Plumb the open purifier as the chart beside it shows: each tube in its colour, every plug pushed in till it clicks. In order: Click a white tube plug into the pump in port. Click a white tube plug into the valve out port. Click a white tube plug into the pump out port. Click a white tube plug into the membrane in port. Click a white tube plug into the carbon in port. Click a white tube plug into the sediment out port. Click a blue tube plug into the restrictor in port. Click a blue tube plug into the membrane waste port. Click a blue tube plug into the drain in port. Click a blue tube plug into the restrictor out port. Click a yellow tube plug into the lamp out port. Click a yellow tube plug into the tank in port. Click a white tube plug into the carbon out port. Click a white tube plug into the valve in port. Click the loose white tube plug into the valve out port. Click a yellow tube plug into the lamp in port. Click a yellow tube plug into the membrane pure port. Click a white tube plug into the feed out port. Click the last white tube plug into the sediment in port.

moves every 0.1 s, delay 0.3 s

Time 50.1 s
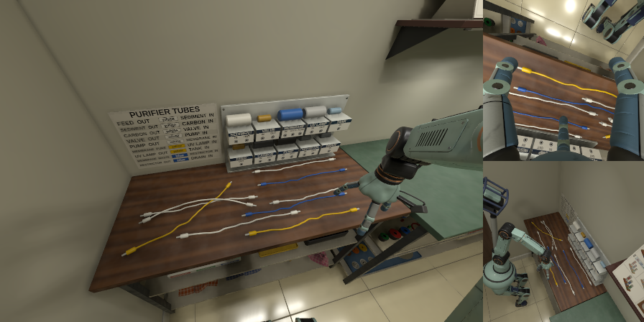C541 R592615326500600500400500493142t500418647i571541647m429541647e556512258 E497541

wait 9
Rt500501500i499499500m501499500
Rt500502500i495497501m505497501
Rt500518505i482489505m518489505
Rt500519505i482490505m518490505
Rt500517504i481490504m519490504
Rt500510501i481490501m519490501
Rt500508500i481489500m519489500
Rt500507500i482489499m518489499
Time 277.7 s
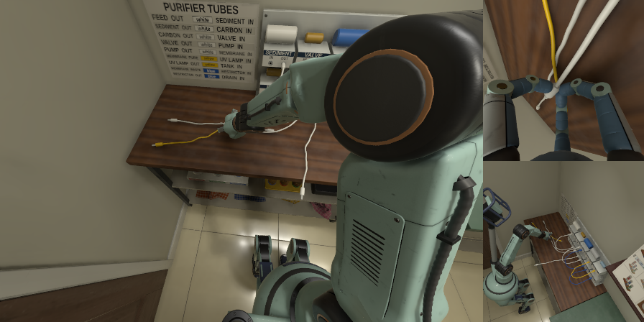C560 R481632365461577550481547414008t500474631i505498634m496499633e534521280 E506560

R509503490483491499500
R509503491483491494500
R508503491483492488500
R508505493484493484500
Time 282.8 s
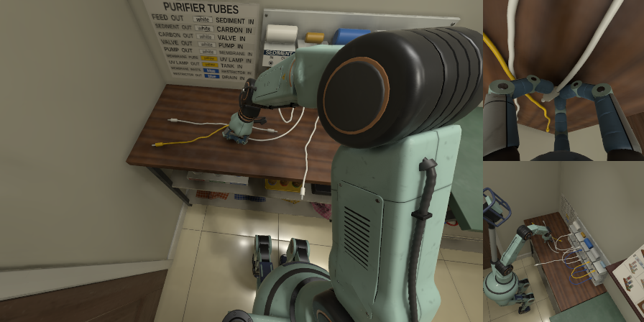C560 R488635355467594508482502402007t500475631i503500631m493498631e535524285 E506560

R524468509516520505500t500506497
R519470511515518502500t500508496i484493485m520494484
R517470513514517499500t500510495i482492482m522493481
R515466517513518497500t500512493i480491479m524492478
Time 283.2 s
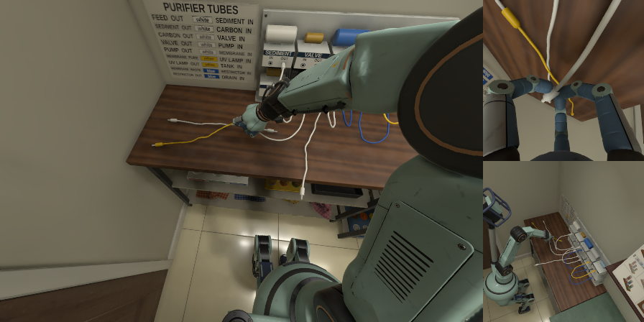C560 R498620359457581539456519412008t500474631i503500631m493498632e544513270 E506560

R512463520512519497500t500511495i481491481m523493480
R510465521509519497500t500511494i480491479m524492478
R509471518505516497500
R510476516502515498500
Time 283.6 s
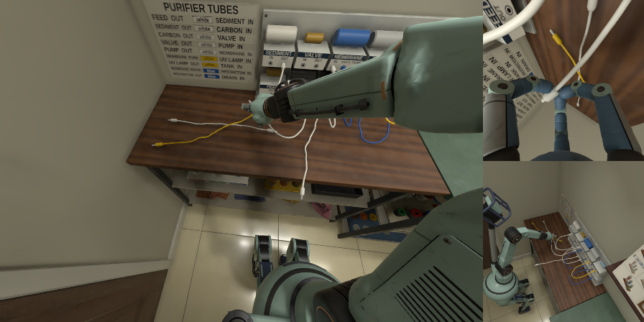C560 R506606365471571565435535432008t500475631i503500631m493498631e546508260 E506560

R514478515500516498500t500509496i482492483m522493482
R525481515495520498500t500506498i486494487m518495486
R536486514490524499500t500506497i485494486m519495485
R545494512484525502500t500509496i483492484m521493483
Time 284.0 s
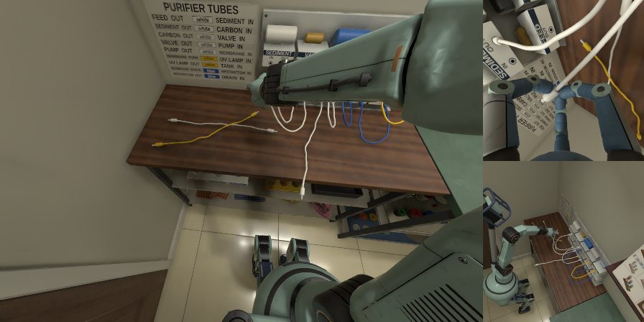C560 R511593374491565575422543454007t500475631i503500631m493498631e545507258 E506560

R548501509480523506500t500511494i481491481m523492480
R549504508478520511500t500512494i480491479m524492478
R546508511479516514500
R538514519482510515500
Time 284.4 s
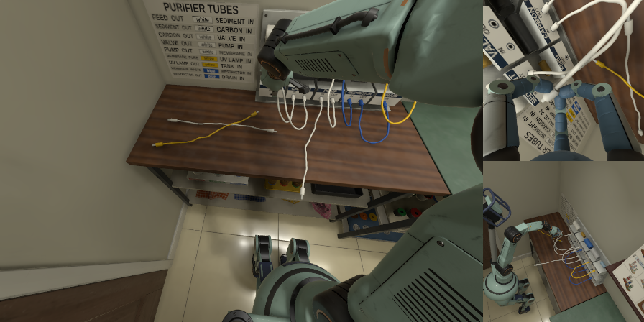C560 R527587379515575564411539476008t500475631i503500631m493498632e544509263 E506560

R529518526487506513500t500509495i482492482m521493481
R518516530494504508500t500506497i485494487m518495486
R508510526500502503500
R502504514i485494486m519495485
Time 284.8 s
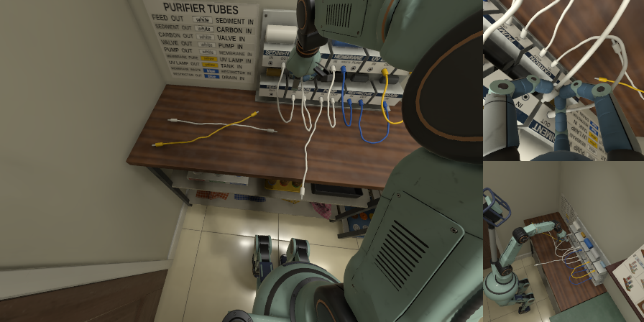C560 R546591384511593535402516489007t500475631i503500631m493498632e547517278 E506560

Rt500508496i484493485m520494484
Rt500507497i485494487m518495486
hold
hold
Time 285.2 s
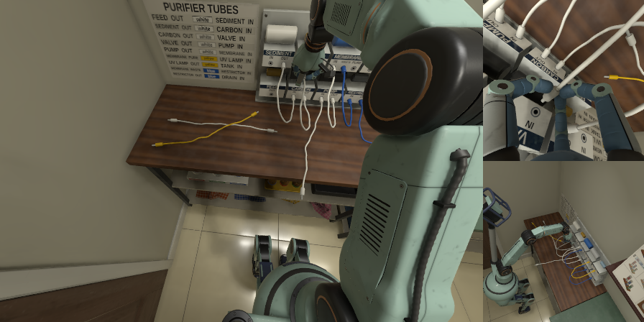C560 R550596394505595529401508492008t500475631i503500631m493498632e550527289 E506560

hold
R500498502
R500496503500499500500
R501496504500498500500
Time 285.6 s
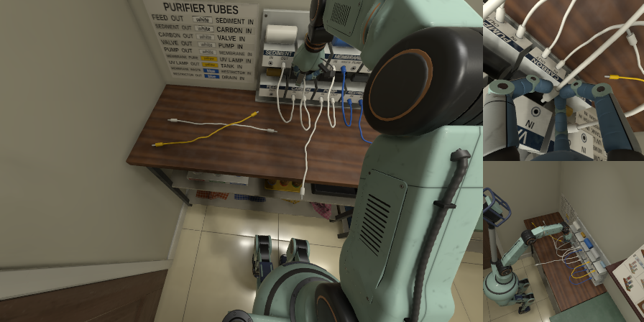C560 R550596394505595530401508492008t500475631i503500631m493498632e550526289 E506560

R501496504
R501496504499498499500
R500496503
R500496503500499499500
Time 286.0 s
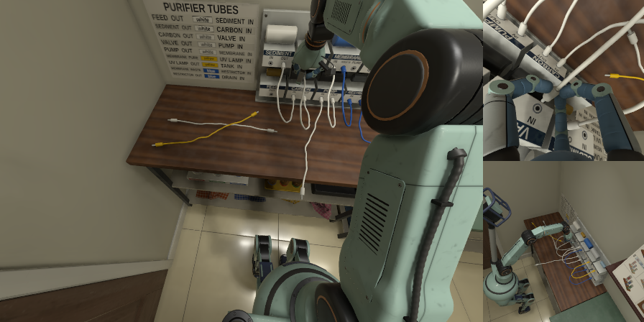C560 R550594395505595530401508490008t500475631i503500631m493498632e550527290 E506560

R500497504
R500499505500499500500
R499501506
R499502506
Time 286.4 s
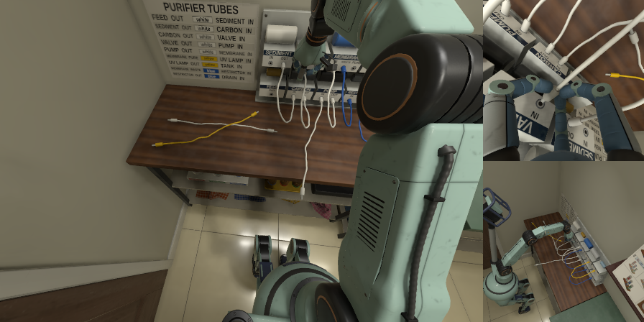C560 R550593397506595529401509488008t500475631i503500631m493498632e550529291 E506560

R499502505
R500501505
R501500505t500508496i484493485m519494484
R501500505t500509495i482492483m521493482
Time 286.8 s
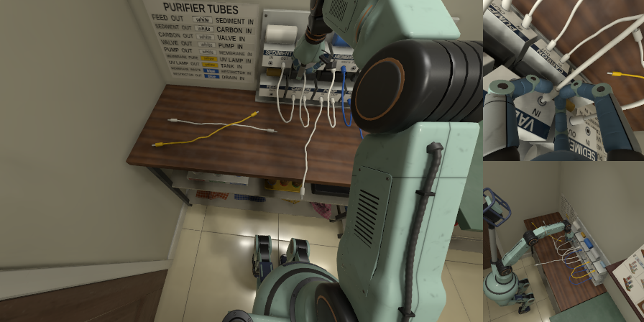C560 R550593399505595529401509487008t500475631i503500631m493498632e549531294 E506560

Rt500511494i480491480m523492479
Rt500512494i479491479
hold
hold
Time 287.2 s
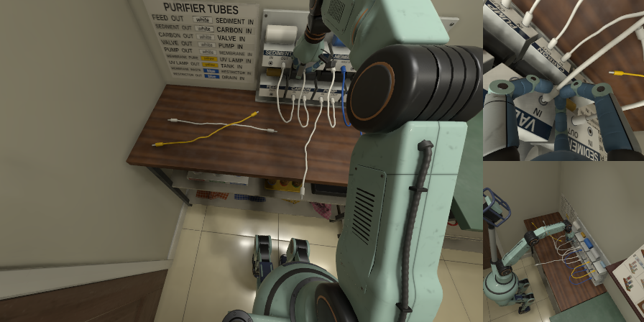C560 R550593401505595529401509488008t500475631i504499631m494498632e549533296 E506560

R499500503501498500500
R498500503502497500500
R498499504503496499500
R498499505503496499500m523492478
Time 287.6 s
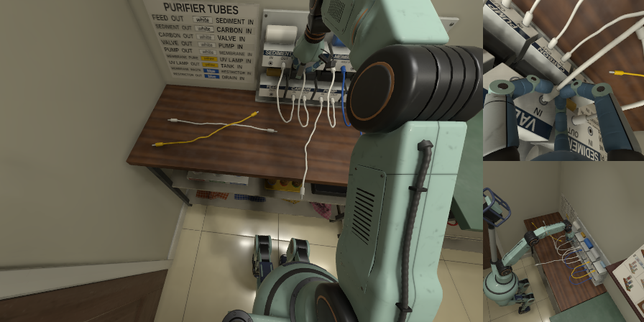C560 R550593401505595530401509488007t500475631i504499631m494498631e549533296 E506560

R498499505504494499500
R498500505505493499500i480491479
R499500507506492499500
R499500509506492499500
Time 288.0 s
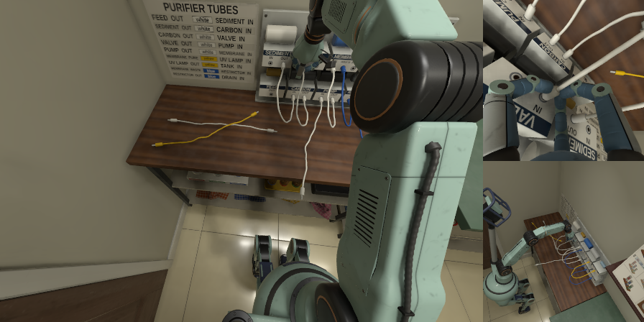C560 R550593401505594534402511483008t500475631i503499631m494498632e549531294 E506560

R498500510t500512493
R498500512
R498500513m523492479
R498501512
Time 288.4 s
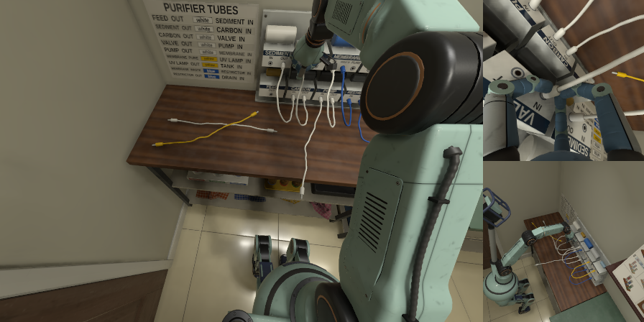C560 R550592403502591541404513475008t500474632i504499631m494498631e550528291 E506560

hold
hold
R497500508
R497501506
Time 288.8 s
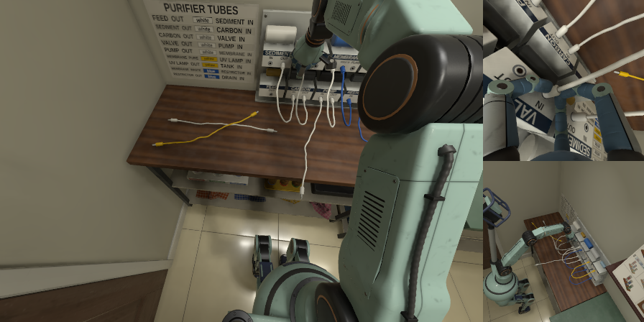C560 R550592404502591542404514475008t500474632i504499631m494498631e550529293 E506560

R497501505
R497500504
hold
hold
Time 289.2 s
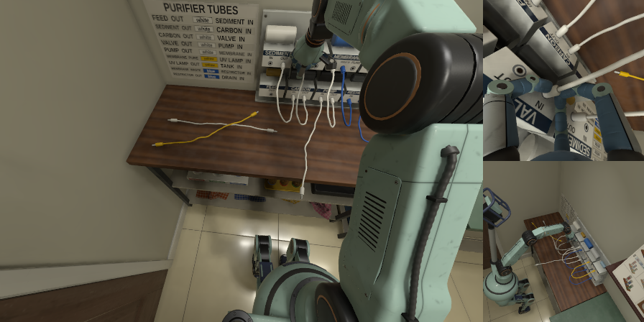C560 R550592404502591542404514475008t500474632i504499631m494498631e550528292 E506560

Rt500500507i491498500m499502505
Rt500502509m500503505
Rt500505508i492498500m502503504
Rt500507505i494498501m502504504
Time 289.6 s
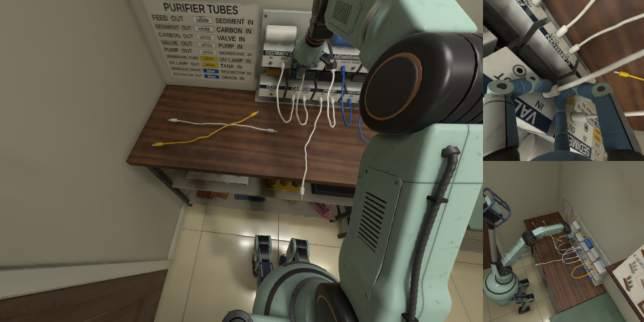C560 R550592404502591542404514475009t500474632i504499631m494498631e550528291 E506560

Rt500509500i495499502m502504504
Rt500509497i496499502m501503504
Ri498500503m499500502
R498501502i499501503m499496499
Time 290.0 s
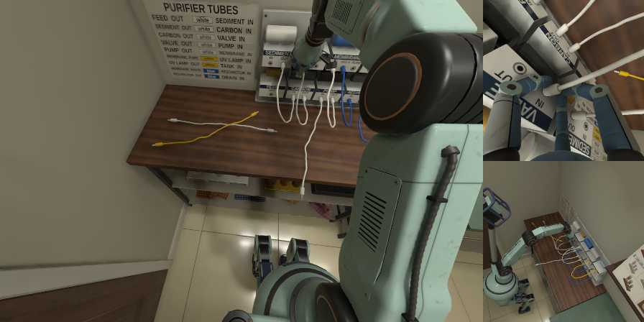C560 R549592404502591542404514474010t500473643i504501638m492502639e550528291 E506560

Ri499501502m497493496
Rt500506497i499501501m493491496
Rm491490496
Rm491491496
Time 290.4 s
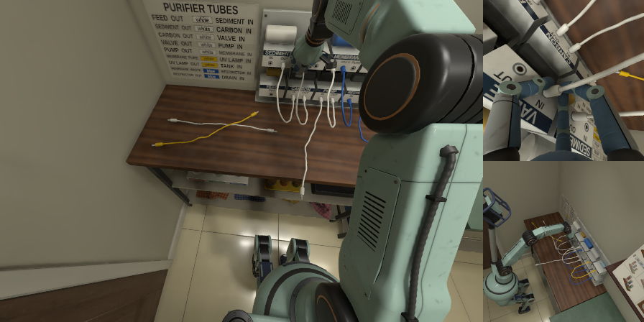C560 R549592404502591542404514474010t500476643i505501644m492504642e550529291 E506560

R498498501m491491498
R496488495m490492501
R495478486500502501500m490493504
R493474476500504502500m494497504
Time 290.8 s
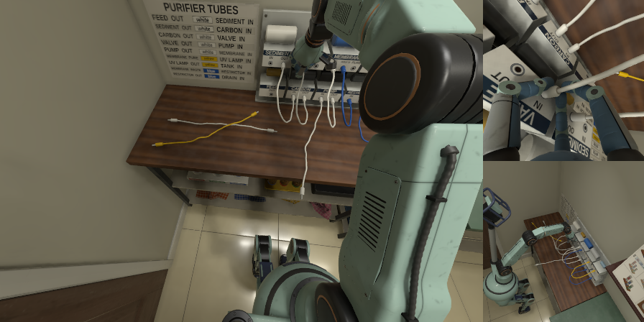C560 R549593404501591542405514473010t500475642i505502645m492499636e550529291 E506560

R491474467500506503500m502505504
R493481462498510505500m508507503
R495485459497515508500m510507503
R497491458496522510500m509504502
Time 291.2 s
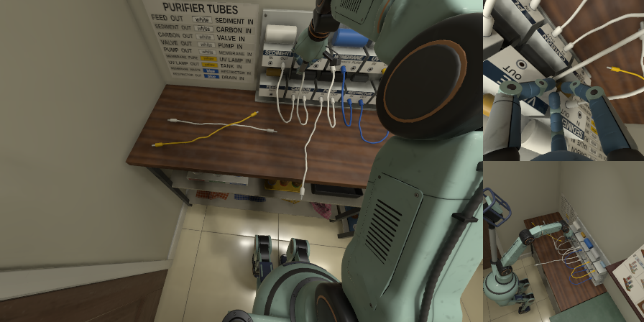C560 R547585396501591542403512477013t500480640i504502644m483493639e550523285 E506560

R498497460496527512500
R500501464495530513500m504501501
R501503466495530512500
R502504466495530511500m503501500
